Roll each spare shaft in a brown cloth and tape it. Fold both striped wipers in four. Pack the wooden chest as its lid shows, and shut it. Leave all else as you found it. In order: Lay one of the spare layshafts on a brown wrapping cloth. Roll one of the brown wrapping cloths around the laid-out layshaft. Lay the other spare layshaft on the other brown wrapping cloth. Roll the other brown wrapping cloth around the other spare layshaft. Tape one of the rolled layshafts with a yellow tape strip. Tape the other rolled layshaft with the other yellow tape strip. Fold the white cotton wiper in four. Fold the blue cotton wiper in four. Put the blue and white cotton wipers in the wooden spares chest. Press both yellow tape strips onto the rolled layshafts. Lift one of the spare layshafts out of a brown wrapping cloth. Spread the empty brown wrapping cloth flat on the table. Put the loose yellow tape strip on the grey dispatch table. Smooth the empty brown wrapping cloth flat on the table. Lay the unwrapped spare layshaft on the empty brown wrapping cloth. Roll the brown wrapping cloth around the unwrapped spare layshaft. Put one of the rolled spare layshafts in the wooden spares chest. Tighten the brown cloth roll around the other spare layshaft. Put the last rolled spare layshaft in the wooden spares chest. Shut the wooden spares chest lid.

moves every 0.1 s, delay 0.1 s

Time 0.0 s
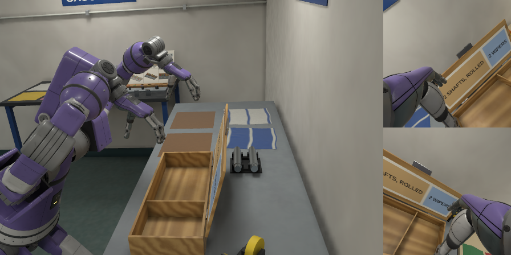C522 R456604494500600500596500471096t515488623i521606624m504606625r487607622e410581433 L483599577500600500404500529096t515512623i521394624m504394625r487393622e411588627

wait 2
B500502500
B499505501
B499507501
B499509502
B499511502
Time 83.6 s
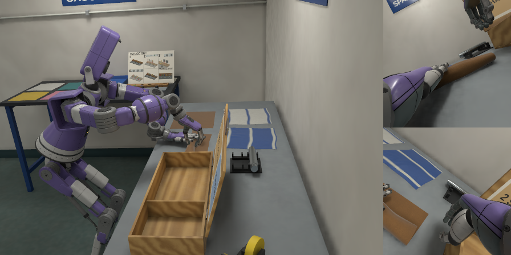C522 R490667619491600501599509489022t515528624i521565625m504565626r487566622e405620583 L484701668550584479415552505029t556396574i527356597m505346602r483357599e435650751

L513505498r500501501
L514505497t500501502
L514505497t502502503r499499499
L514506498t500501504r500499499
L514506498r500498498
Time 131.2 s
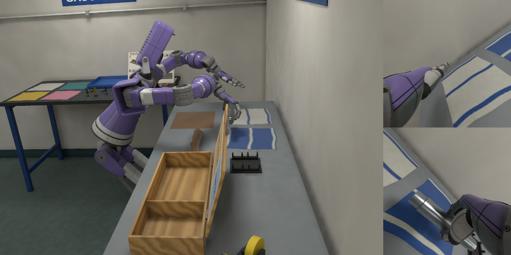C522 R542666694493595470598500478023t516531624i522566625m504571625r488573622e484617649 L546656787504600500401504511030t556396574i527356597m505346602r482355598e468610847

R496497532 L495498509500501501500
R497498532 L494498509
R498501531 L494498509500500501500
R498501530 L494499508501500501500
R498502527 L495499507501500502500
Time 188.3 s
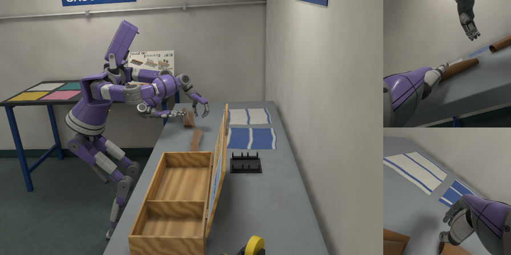C522 R501668716489599501599511490022t515528624i521565626m504565626r487566621e417622678 L459699760552585490415551486028t556396575i526360601m504346602r482355596e448638817

Li501496496
Lt501500500i501496495r500501502
Li501496495m500502502r500502503
Li500498497
Li500501500m500503503r500503504
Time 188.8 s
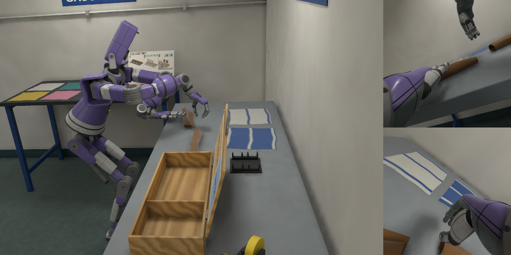C522 R501668716489599501599511490022t515528624i521565626m504565626r487566621e417622678 L459700760553584490415551486031t557397574i527355596m505345600r483353595e448640817

L502501501t498499500
L504501501i500501501m499503503r500504505
L508501501m499503504
L511500500t501500500r499504505
L513500500r499505505
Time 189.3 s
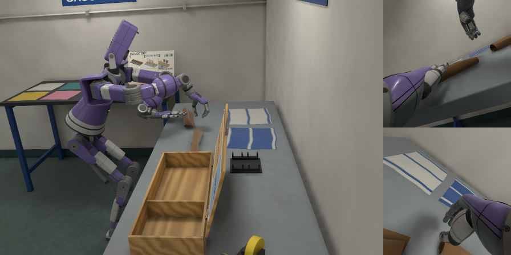C522 R501668716489599501599511490022t515528624i521565626m504565626r487566621e417622678 L461700760553584491415552487029t556396574i527357596m505346601r483353596e448639818

L514501501e502500511
L515502501e501503512
L515503501t499500500r499505506e501505513
L515503500m500500499
L515503500m500499498r499506507
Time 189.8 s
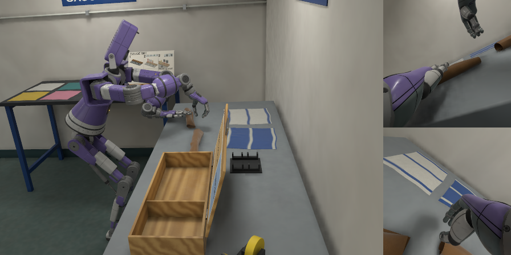C522 R501668716489599501599511490022t515528624i521565626m504565626r487566621e417623678 L469700760553584491415551487028t556396574i527357597m504348604r483353596e449640823

L515503500m500498498
L515504500e500504509
L515505500r499506507e499508510
L515505500r500506507e499507509
L515505500499500501500r500507507
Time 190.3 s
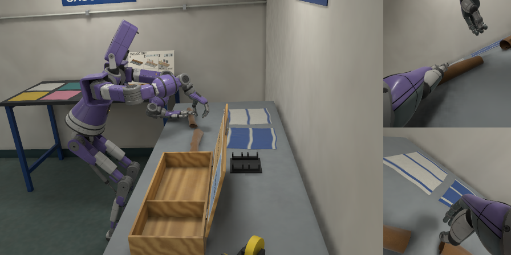C522 R501667716489599501599511490022t515528624i521565626m504565626r487566621e417622678 L476700761553584491415552487030t556396574i527357597m504346602r482354596e449641826

L515505500
L515505500r500507507
L515505500
L515504500r500506506
L515504500r500505505
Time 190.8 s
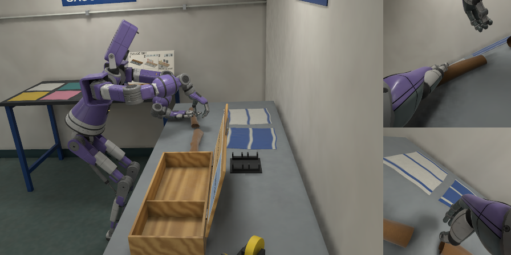C522 R501668716489599501599511490022t515528624i521565626m504565626r487566621e417622678 L484701761553584491416552487030t556396574i527357597m504346602r482357599e449641829

L515504500
L515504500e501497502
L515503501t499500501r500502503e501496502
L515503501e500498502
L515503501t499500502r499500501e500498503
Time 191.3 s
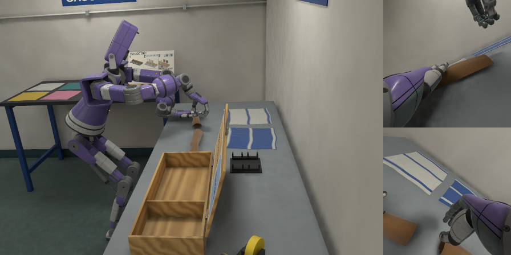C522 R501668716489599501599511490022t515528624i521565626m504565626r487566621e417623678 L491701761553584491416552486029t556396573i527357597m504346602r483358600e449640829

L516503501
L516503501r499500500
L516503501r500500499
L516503501t499501503r500499498
L515503501t498501503r501497497
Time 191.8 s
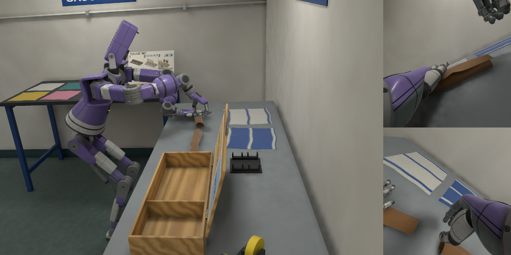C522 R501668716489599501599511490022t515528624i521565626m504565626r487566621e417622678 L498700762553584490415551486029t556396573i527357597m504346602r482358600e449639830

L515503502t499501503
L515503502t497501503e500499500
L515503502t499501502e500499499
L513504501t496500502e500500498
L509504501t497500501e500500498
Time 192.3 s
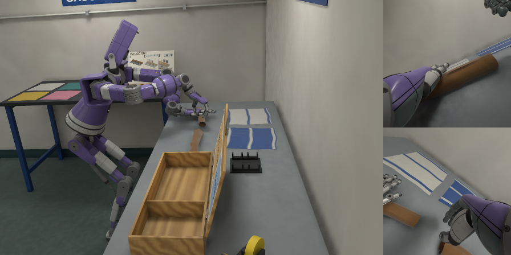C522 R501668716489599501599511490022t515528624i521565626m504565626r487566621e417622678 L506700762553584490415551486030t556397575i527357597m504346602r483355598e449638830

L507504500t500501501
Lt501501500
L502505499t502500500
hold
L500505500t502500500
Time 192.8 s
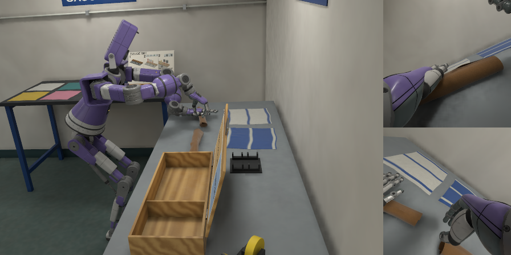C522 R501668716489599501599511490022t515528624i521565626m504565626r487566621e417622679 L508699762552584489415551486030t555397575i527357597m504346602r483355598e449638830

hold
Lt501500500
Lt501500500
hold
hold
Lt498499500
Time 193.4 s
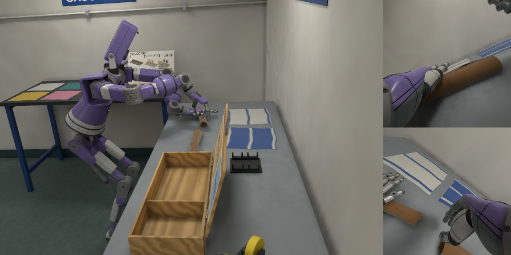C522 R501668716489599501599511490022t515528624i521565626m504565626r487566621e417622679 L508700763552585490415551486030t557397574i527357597m504346602r483355598e449638830

Lt497499500
L497505500
L494505500
L492505500t499500501
L492505500
L493505500
